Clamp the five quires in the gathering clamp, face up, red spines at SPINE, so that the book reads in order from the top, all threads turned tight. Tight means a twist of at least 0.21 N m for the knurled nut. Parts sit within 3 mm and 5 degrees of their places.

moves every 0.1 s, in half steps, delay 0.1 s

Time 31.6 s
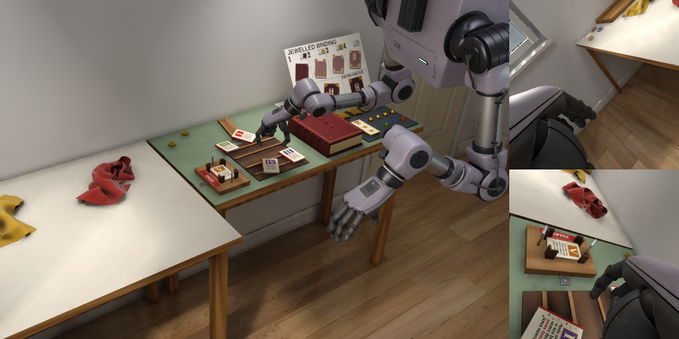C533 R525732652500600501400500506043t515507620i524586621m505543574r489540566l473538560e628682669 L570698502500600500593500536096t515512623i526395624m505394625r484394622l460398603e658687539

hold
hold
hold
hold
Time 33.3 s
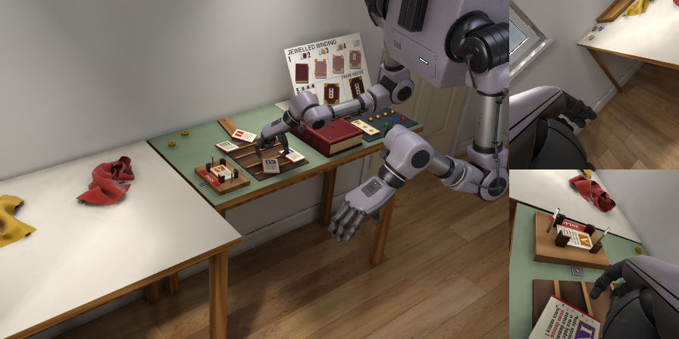C533 R525744650500600500400500505043t515507620i524586621m505543574r489540566l473538560e628683667 L570698502500600500593500536096t515512623i526395624m505394625r484394622l460398603e658687539

R497538483
R498534492503500499500
R499524497
R500510500500500500500
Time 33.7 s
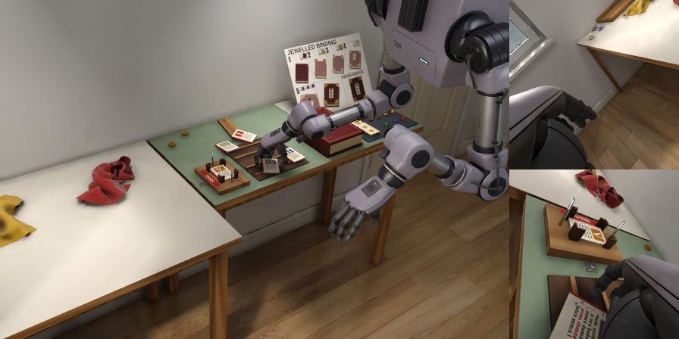C533 R525752647500600500400500505043t515507620i524586621m505543574r489540566l473538560e626684662 L570698501500600500593500536096t515512623i526395624m505394625r484394622l460398603e658687539

hold
hold
hold
R500502500t500504495i500497495
Rt500505493i500495493
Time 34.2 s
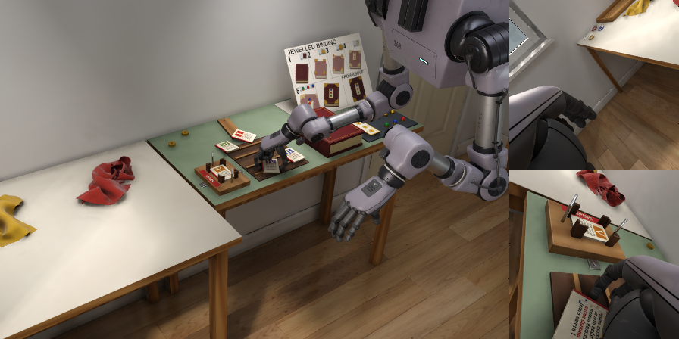C533 R525753647500600500400500505043t515507619i524586621m505543574r489540566l473538560e626685662 L570698501500600500593500536096t515512623i526395624m505394625r484394622l460398603e658687539

R500502500t500505493i500496493
Rt500505493i500495493
Rt500503501i500496501
Rt500509502i499490501m500500498r500500497l500500498
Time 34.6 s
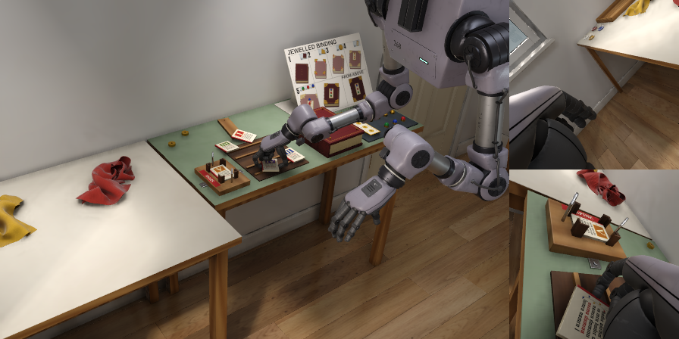C533 R525754647500600500400500505035t515513611i524581612m505543574r489540566l473538560e625685662 L570698501500600500593500536096t515512623i526395624m505394625r484394622l460398603e658687539

Rt501516501i499483499m500500497
Rt502519498i499482496m500500497r500500497l500500497
Rt503519496i499482495m500500497r500500497
R500498500t503518496m500500497l500500498
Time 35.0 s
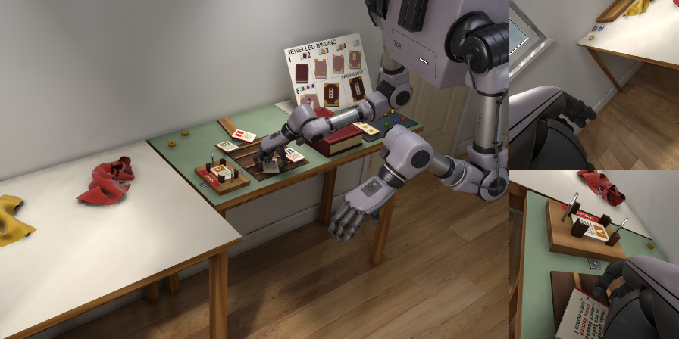C533 R525754647500600500400500505033t514513614i524580615m505543571r489540563l473538557e625685662 L570698501500600500593500536096t515512623i526395624m505394625r484394622l460398603e658687539

R498488499m500500497r500500497l500500498
R495476497500498500500m500500497r500500497l500500498
R476464489500490500500
R453458481500482500500m500500497r500501497l500501498
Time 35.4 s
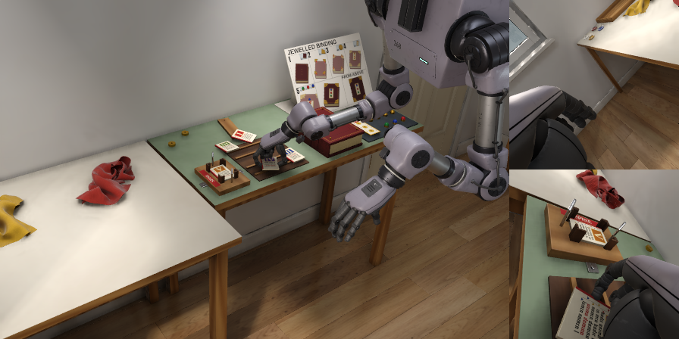C533 R524750646500600500400500504033t514514614i524580615m505543567r489540559l473538555e626685662 L570698501500600500593500536096t515512623i526395624m505394625r484394622l460398603e658687539

R430456472500474500500
R418456467500468500500
R414458467500466500500m500501498r500501499l500501498
R412458466500466500500
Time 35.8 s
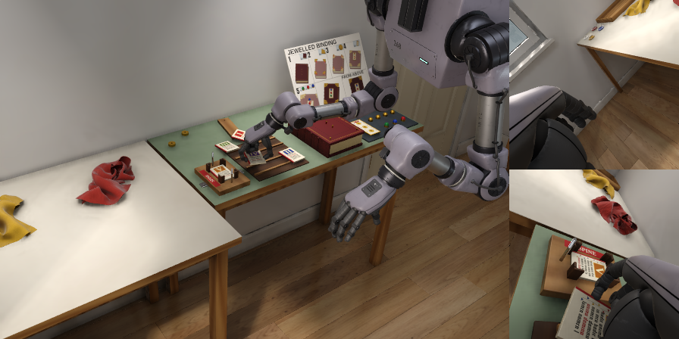C533 R509741640500600500401500484033t514514614i524580615m505543565r488541557l473539553e614687662 L570698501500600500593500536096t515512623i526395624m505394625r484394622l460398603e658687539

R411460464500466500500
R414466467500466500500
R423488471500470500500
R434510473499474502500
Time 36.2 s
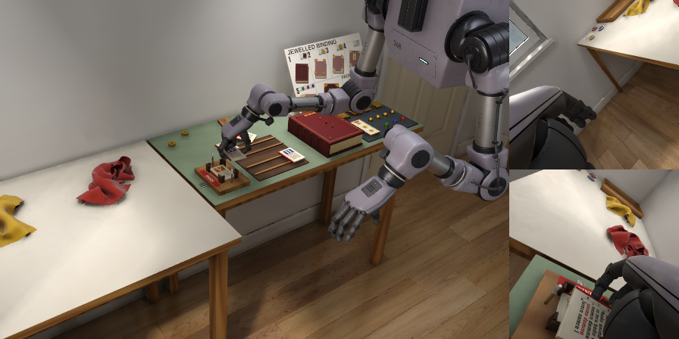C533 R491734633500600501409500460034t514514614i524580615m505544563r488542556l472539551e594688660 L570698501500600500593500536096t515512623i526395624m505394625r484394622l460398603e658687539

R462528484499486502500
R487534494
R501524498500500500500
hold
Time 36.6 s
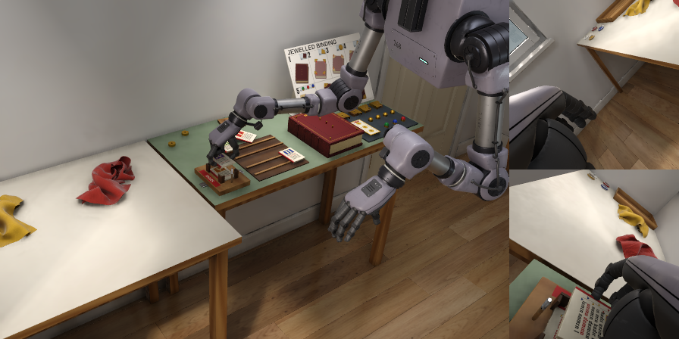C533 R484740630500600500413500452034t514514614i524580615m505544563r488542556l472539551e583687657 L570698502500600500593500536096t515512623i526395624m505394625r484394622l460398603e658687539

R499500502500500500500
hold
hold
R503514499501502506500
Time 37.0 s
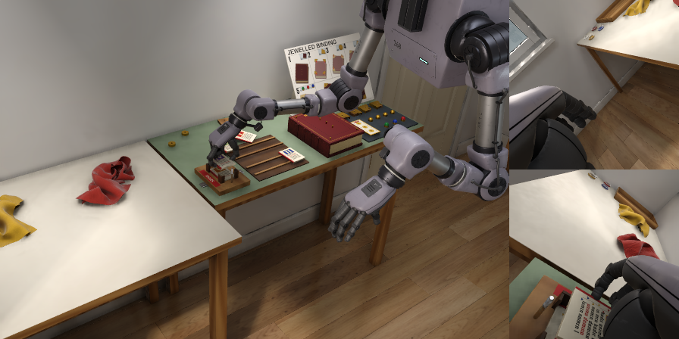C533 R484740630500600500413500452034t514514614i524580615m505544563r488542556l472539551e583687657 L570698501500600500593500536096t515512623i526395624m505394625r484394622l460398603e658687539

R504530498501502510500
R504542498502502508500
R500542500
R500536500501500503500t504518496r500501499l500501499
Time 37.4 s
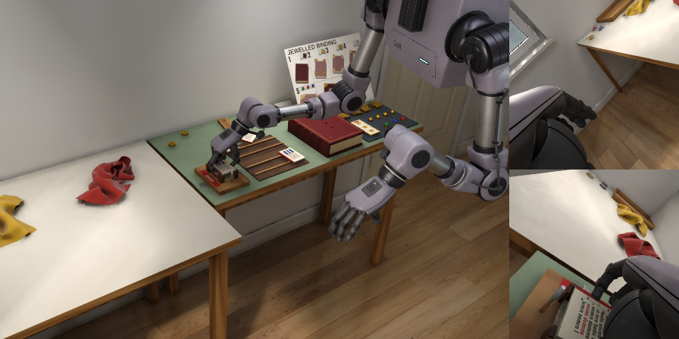C533 R484747630495600501412496453034t514514614i524580615m505544563r488542556l472539551e585687655 L570698501500600500593500536096t515512623i526395624m505394625r484394622l460398603e658687539

R500526500499500502500
R500514500
hold
hold
R500490500
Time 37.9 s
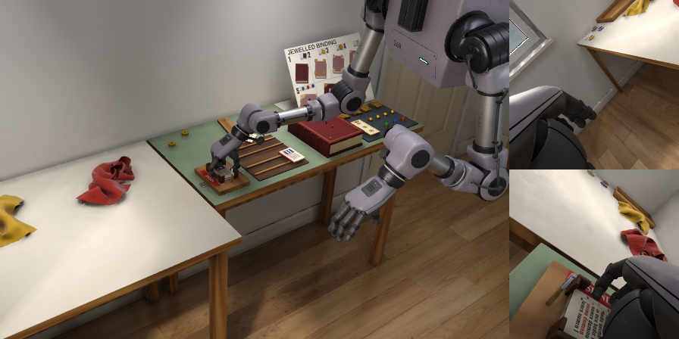C533 R484751630495600501412496453034t515513613i524580615m505544563r488543555l472540550e585687655 L570698502500600500593500536096t515512623i526395624m505394625r484394622l460398603e658687539

R500478500
R500468500
R500464500
R500466500
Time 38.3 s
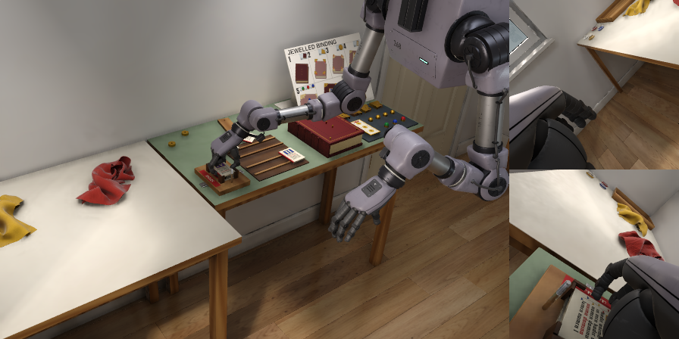C533 R484747630494600501412495453034t515513613i524580615m505544563r488543555l472540550e586687656 L570698501500600500593500536096t515512623i526395624m505394625r484394622l460398603e658687539

R500468500
R500482500
hold
hold
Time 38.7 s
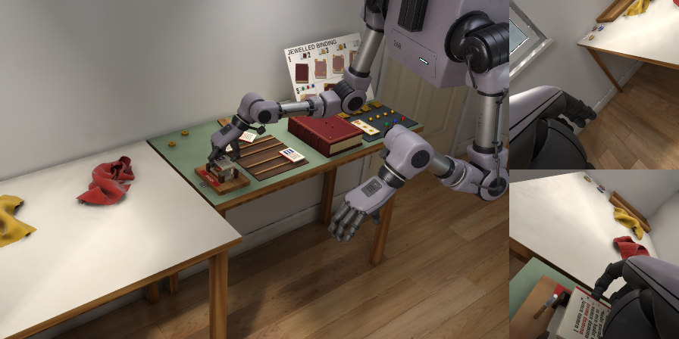C533 R484741630494600501412495453034t515513613i524580615m505544563r488543555l472540550e586687657 L570698501500600500593500536096t515512623i526395624m505394625r484394622l460398603e658687539

R499514502493496507500
R498530503487492513500
R499540504489492509500
R499542502494496506500
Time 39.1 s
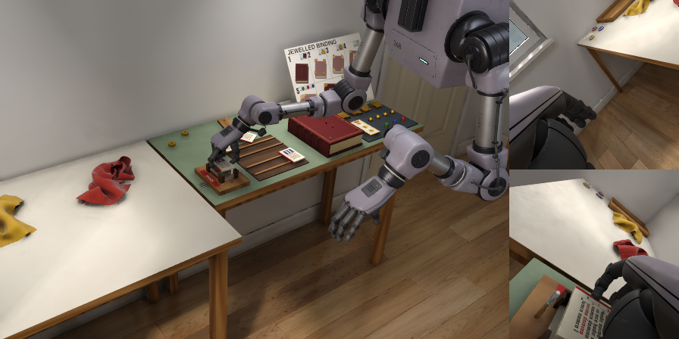C533 R484744630490599496414490451034t515513613i524580615m505544563r488543555l472540550e587687659 L570698501500600500593500536096t515512623i526395624m505394625r484394622l460398603e658687539

R498536499
R501526498
R501520498
Rt501518499
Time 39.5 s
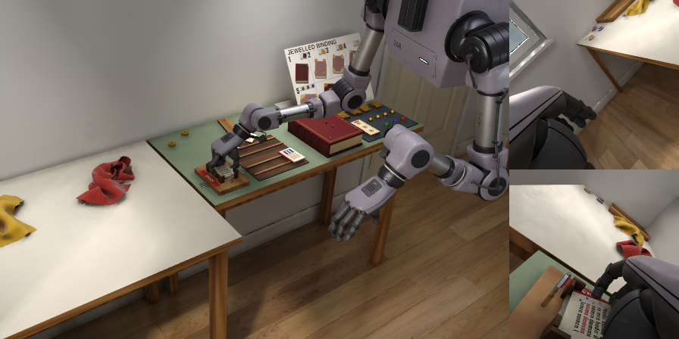C533 R483749630488599493415486449034t516513612i524579615m505544563r488543555l472540550e587687660 L570698502500600500593500536096t515512623i526395624m505394625r484394622l460398603e658687539

R504516498
hold
R504514498
R504504498
R503492499
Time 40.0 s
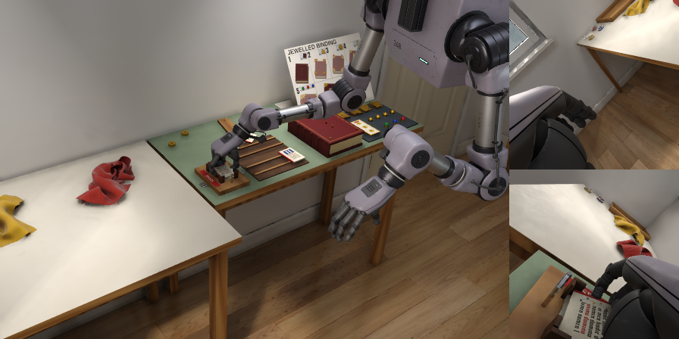C533 R483749630488599493415486449034t515513612i524579614m505544563r488543555l472540550e587687659 L570698502500600500593500536096t515512623i526395624m505394625r484394622l460398603e658687539

R503478499
R500468500
R500466500
R500470500
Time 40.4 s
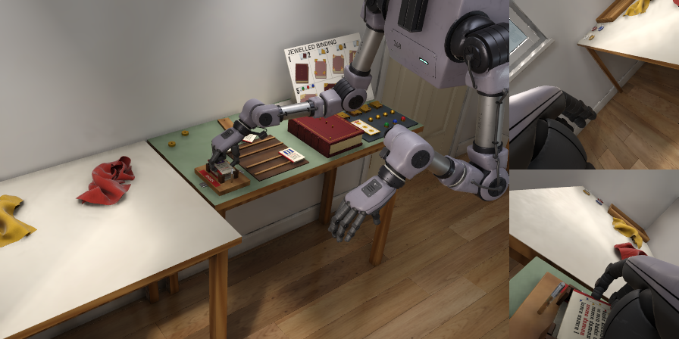C533 R484745630488599493415486449034t514513614i524579615m505544563r488543555l472540550e587687660 L570698501500600500593500536096t515512623i526395624m505394625r484394622l460398603e658687539

R500482500
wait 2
R500500500
R500500500498500499500
R500500500492502494500
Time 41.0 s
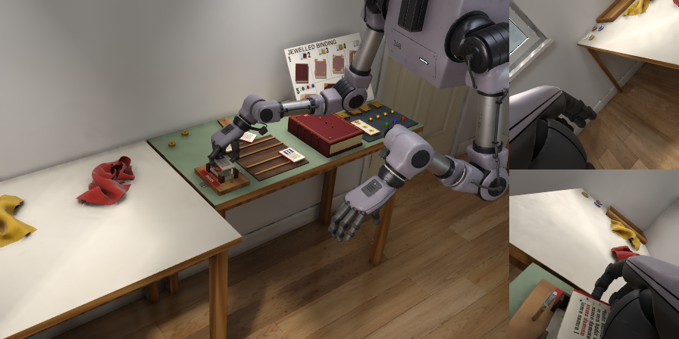C533 R484741630488599493415486449034t514513614i524579615m505544563r488543555l472540550e588687661 L570698501500600500593500536096t515512623i526395624m505394625r484394622l460398603e658687539

R500500500485504490500
R500500500480504487500
R500500500482504488500
R500500500488502492500t504518496
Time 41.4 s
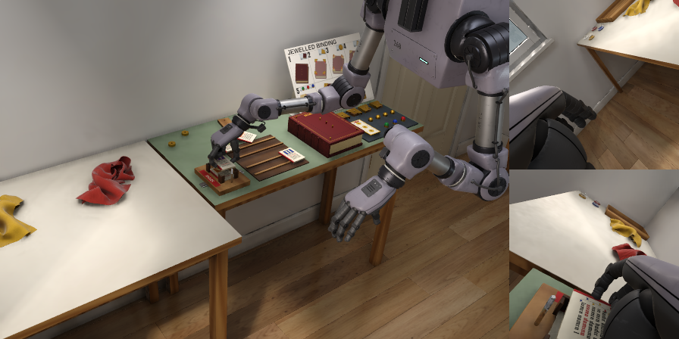C533 R484741629494599484413487452034t514513614i524579615m505544563r488543555l472540550e586686664 L570698502500600500593500536096t515512623i526395624m505394625r484394622l460398603e658687539

hold
hold
hold
R502516501
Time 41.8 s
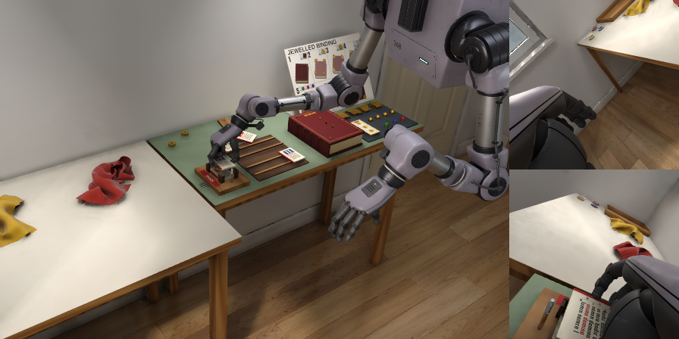C533 R484741629497598479412488454034t515513613i524579615m505544563r488543555l472540550e585686666 L570698501500600500593500536096t515512623i526395624m505394625r484394622l460398603e658687539

R502530501
R500540500
R498540499
R500536500
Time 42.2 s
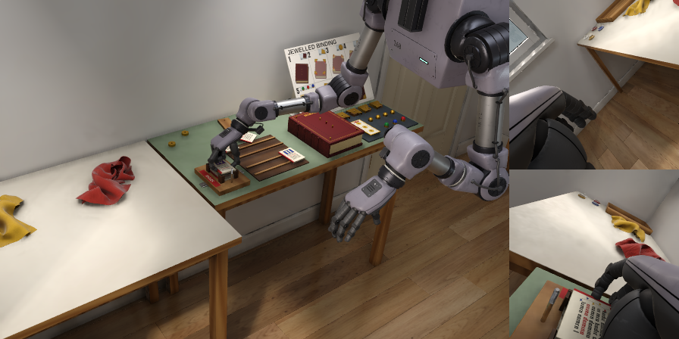C533 R484748629497598479412488454034t515513613i524579615m505544563r488543555l472540550e584686664 L570698501500600500593500536096t515512623i526395624m505394625r484394622l460398603e658687539

R501524498
R500512500
hold
hold
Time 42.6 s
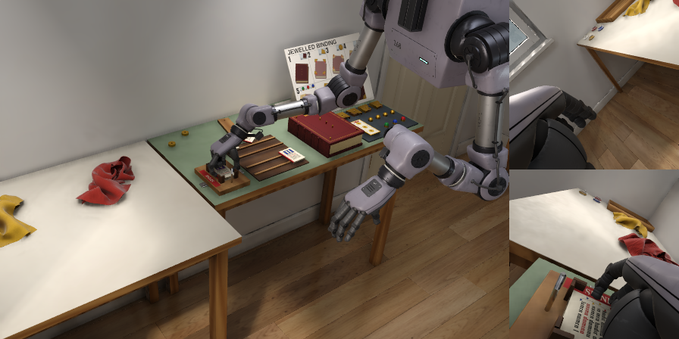C533 R484751629497598479412488454034t516513612i524579615m505544563r488543555l472540550e583686663 L570698502500600500593500536096t515512623i526395624m505394625r484394622l460398603e658687539

hold
hold
R501510498
hold
R501510498
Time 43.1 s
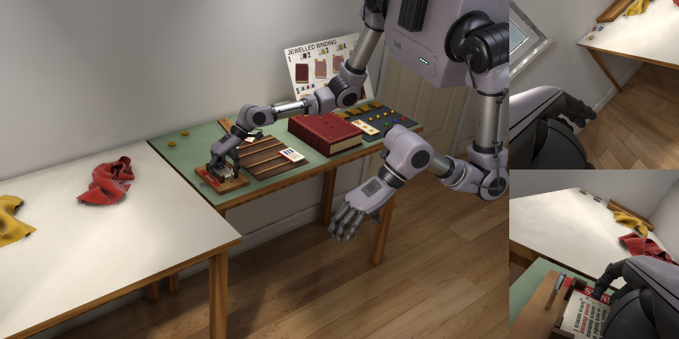C533 R484751629498598480412488454034t517513611i524579615m505544563r488543555l472540550e583686663 L570698502500600500593500536096t515512623i526395624m505394625r484394622l460398603e658687539

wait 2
R501510498t500509500i499491498
Rt500500501i500499500
Rt500500501i500500501
Rt500499502i500501502
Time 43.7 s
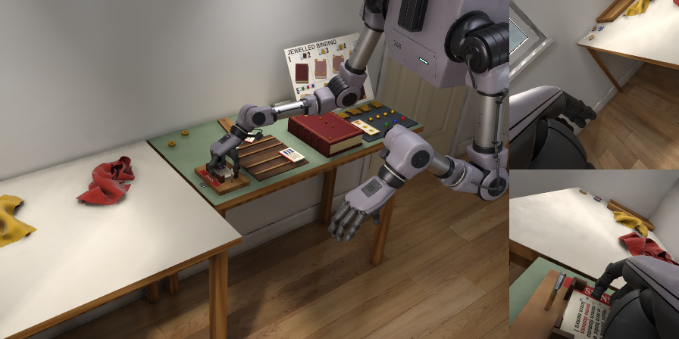C533 R484751629498598480412488454035t517512611i524580615m505544563r488543555l472540550e583686663 L570698502500600500593500536096t515512623i526395624m505394625r484394622l460398603e658687539

Ri500500502
Rt500498504i500500503
Rt499494509i500501506
Rt499493509i500503506
Rt499493508i500502502
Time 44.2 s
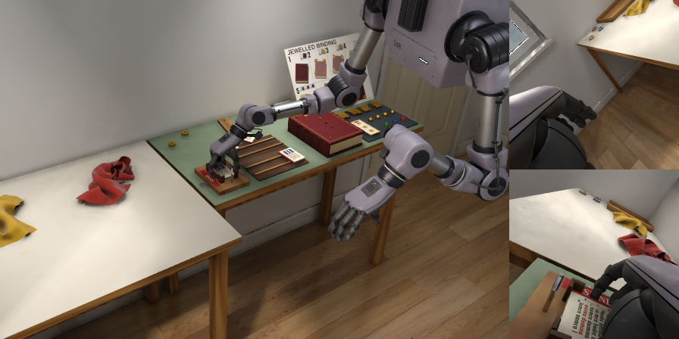C533 R483750629497598480412488454038t518510614i524583621m505544563r488543555l472540550e583686663 L569698502500600500593500536096t515512623i526395624m505394625r484394622l460398603e658687539

Ri500500499
R511516498t498497504
R512502496
R512480496t498498502
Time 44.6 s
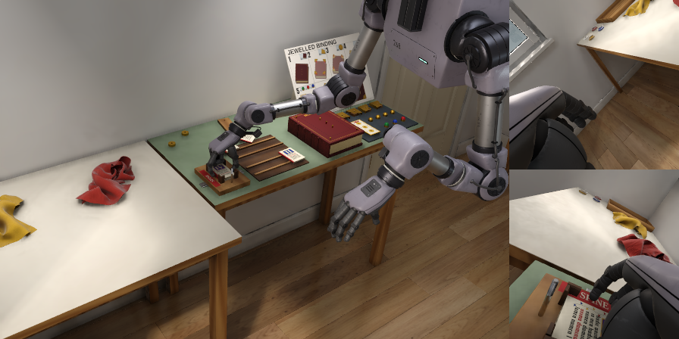C533 R483749629498598480412489454041t516508620i524583621m505544563r488543555l472540550e583686664 L569698502500600500593500536096t515512623i526395624m505394625r484394622l460398603e658687539

R508448498
R499424516i500501500m500499504r500498503l500499503
R497422544502500501500t500501500m500499507r500499505l500499504
R497442573506500499500i500502500m500499507r500499505l500499505
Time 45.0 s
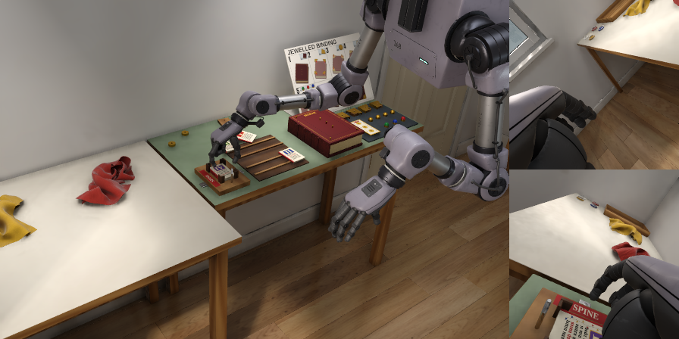C533 R484738631497598480412488454043t516506620i524584621m505544565r488542557l472540552e585686667 L570698501500600500593500536096t515512623i526395624m505394625r484394622l460398603e658687539

R498478597508498498500t500501499m500500506r500499506l500499505
R497506609508498498500m500500504r500499505l500499504
R497518613508498498500m500500503r500499505l500499503
R497520613508498498500l500499502
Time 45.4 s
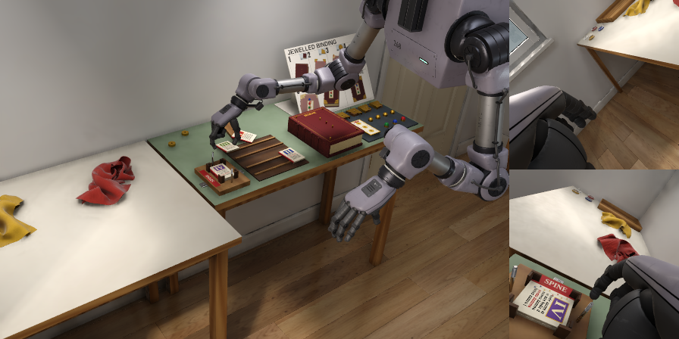C533 R483734655498599486413492452042t516507620i524585621m505543573r489541565l473538558e584678689 L570698502500600500593500536096t515512623i526395624m505394625r484394622l460398603e658687539

R498522611509500497500
R498522607509500497500
R498526600508498498500
R499532581507498500500
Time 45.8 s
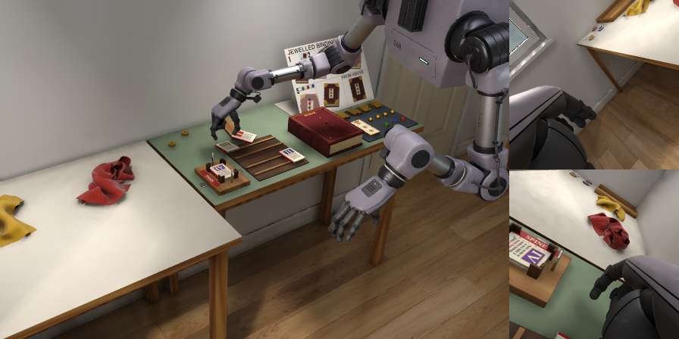C533 R483738675500600492413496451042t516507619i524585621m505543574r489540566l473538559e581671699 L570698501500600500593500536096t515512623i526395624m505394625r484394622l460398603e658687539

R498536547
R501530517
R501516503
hold
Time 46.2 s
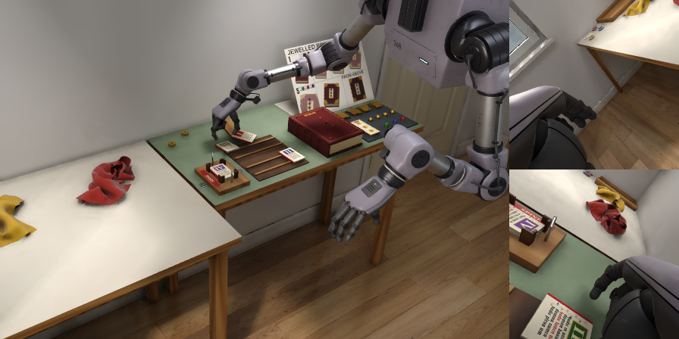C533 R483745684500600494413497451042t516507619i524585621m505543574r489540566l473538559e579669701 L570698501500600500593500536096t515512623i526395624m505394625r484394622l460398603e658687539

hold
hold
R503512492501502496500
R508526484502502494500
R509536479501502496500
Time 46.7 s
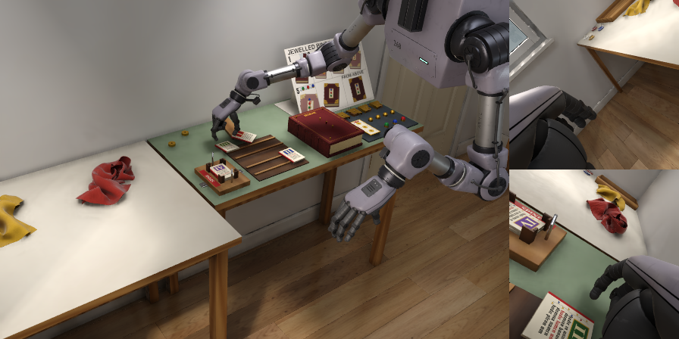C533 R483746683502600494413499451042t516507619i524585621m505543574r489540566l473538559e578671698 L570698502500600500593500536096t515512623i526395624m505394625r484394622l460398603e658687539

R508538484502502497500
R506530492
R503520495
R501512498
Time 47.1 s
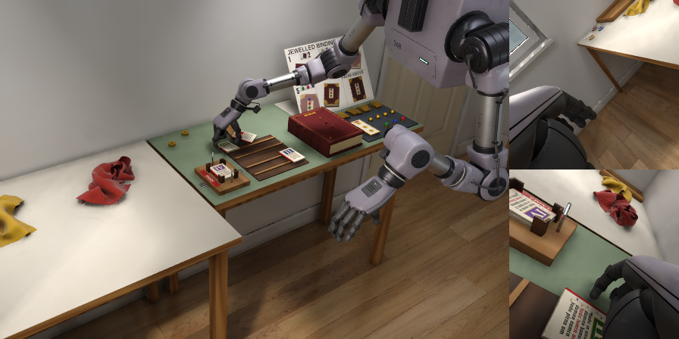C533 R485753680504600495412501452042t516507619i524585621m505543574r489540566l473538559e578674693 L570698501500600500593500536096t515512623i526395624m505394625r484394622l460398603e658687539

hold
hold
R503508499t499502498i500499498
R503510499t499506493i500496493
